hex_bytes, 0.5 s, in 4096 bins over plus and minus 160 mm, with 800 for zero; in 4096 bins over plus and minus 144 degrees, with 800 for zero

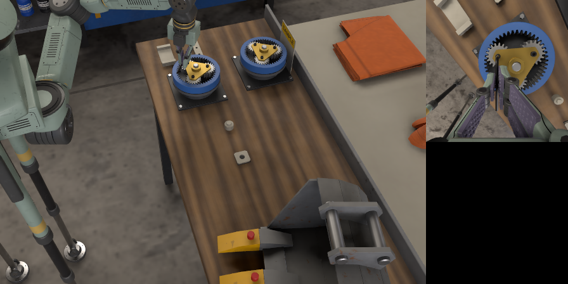R -92 1048 1145, -5 100 8, 95 7 -31, 5. Base. Camera 1181, 0 79 62, 100 0 0

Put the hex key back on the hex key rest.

7F97DE80673E8017F4F2A800800800
